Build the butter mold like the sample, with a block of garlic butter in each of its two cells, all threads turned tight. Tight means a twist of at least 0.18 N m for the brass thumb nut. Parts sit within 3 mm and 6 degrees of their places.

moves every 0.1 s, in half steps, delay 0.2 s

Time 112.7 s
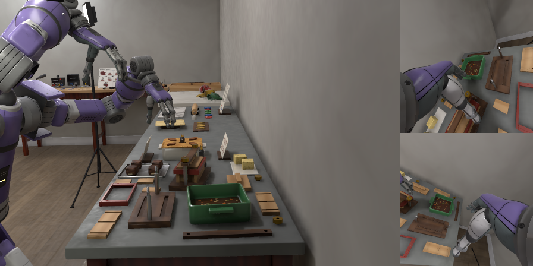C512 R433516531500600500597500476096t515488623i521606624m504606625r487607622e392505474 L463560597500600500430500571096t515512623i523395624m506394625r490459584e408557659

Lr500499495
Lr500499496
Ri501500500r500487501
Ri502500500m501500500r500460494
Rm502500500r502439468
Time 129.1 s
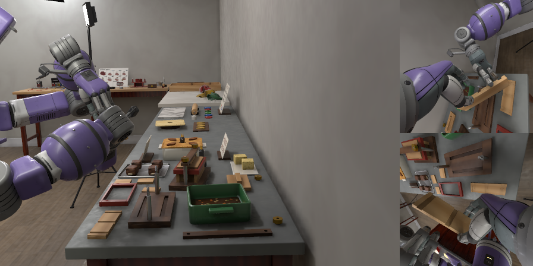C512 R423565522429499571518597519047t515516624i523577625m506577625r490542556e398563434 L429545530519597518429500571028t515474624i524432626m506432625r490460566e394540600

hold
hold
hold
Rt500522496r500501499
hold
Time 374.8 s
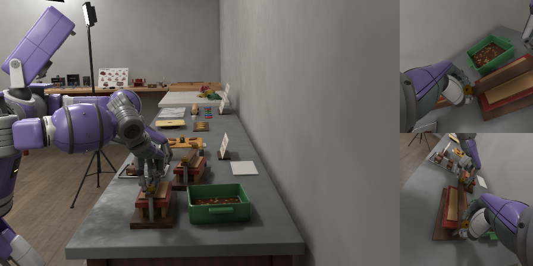C512 R461591520500600500540500591024t516526624i523564624m506567625r490540563e387543468 L461591571500600500400500490026t515471624i523430626m506431624r490460564e422551643

Rt500499500i500502501m500501501r500500502 Lt500503500m500501500r500500501
R502500498t500499500i500503501 L502500498t500504501r500500502
Ri500503501m500502501r500500502 L504500498m500499501
R504502498 L504502498
R504502498t500499500r500500501 L504502498t500501500
Ri500501500
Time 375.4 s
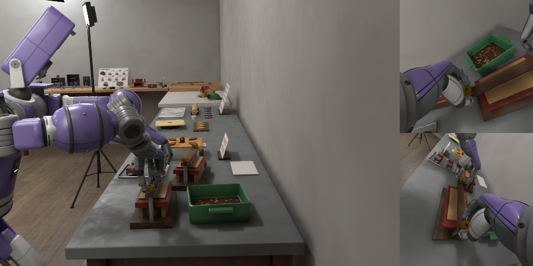C512 R462591520500600500540500591031t516524624i523569625m506570625r490540565e387543468 L462591571500600500400500490031t515476624i524429626m506430625r490460565e422551643

R502500498 L502500498t500501500
Rt500503500i500497500m500497500 Lt500497500i500504500m500503500
Rt500504500i500495500m500495500 Lt500495500i500506500m500505500
Rt500504500m500495500 Li500506500m500505500
Rt499504500i500495500m500495500 Lt500495500i500506500m500505500
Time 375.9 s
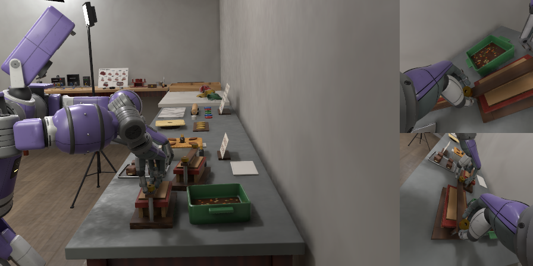C512 R462591519500600500540500591030t515524624i523569625m506570626r490540566e388543468 L462591571500600500400500491030t515476624i524431626m506430625r490460565e422551643

Rt500501500i500499500m500499500 Lt500498499i500502499m500501499
Rt500505499i500499500m500498499r500500499 Lt501494498i500503498m500503498r500500499
Rt501510498i500497499m500497498r500500497 Lt501489497i499504498m500505497r500500497
Rt501512497i499496499m500496498 Lt501488497i499505499m500506498
Rt501513497i499494498m500494498r500500497 Lr500500497
Rr500500497 Lm500506498r500500497
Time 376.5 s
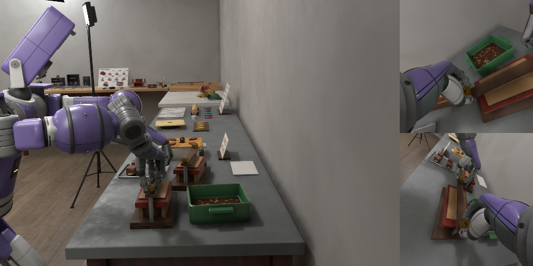C512 R462591519500600500540500591022t515527624i524565625m506564625r490540565e387543468 L462591571500600500400500491021t515471624i524437625m506434625r490460564e422551643

R500498500500498500500 Lt501489497i499505499m500507498
Rr500500497 Lr500500497
Rr500501497 Lt501488497r500499497
hold
Lt501490497i500503499m500505498r500499498
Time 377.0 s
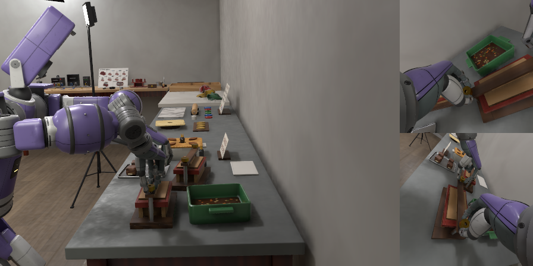C512 R462591519500600500540500592021t516528624i523564625m506564625r490540561e388543468 L462591571500600500400500491020t515471624i523437625m506434625r490460560e422551643

Rt500512497r500501498 Lt501492498i500502499r499499498
hold
Lr500499499
Rr500501499 Lr500499499
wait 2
R500498500500540500500 L500500500500538500500
R500498500500578500500 L500500500500578500500t501491498e487500562
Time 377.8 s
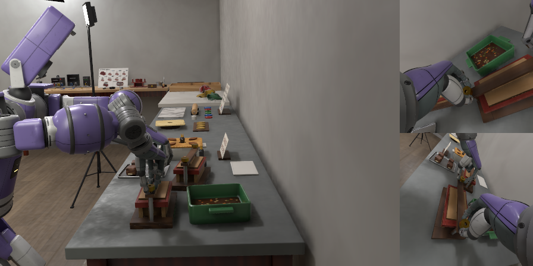C512 R462591519500600500540500592021t515528624i523564625m506564625r490542556e388543468 L462591571500600500400500491020t515471624i524437625m507434625r490457556e422551643

R498498500500596500500 L498498502500596500500
R500498500500594500500 L500498500498594500500t499489497i499503499
R500500500500594500500 L500498500498594500500t498489497i499505499m499506498
R500500500500596500500 L502498500498596500500e489500534
R500498500500596500500 L502498500498596500500
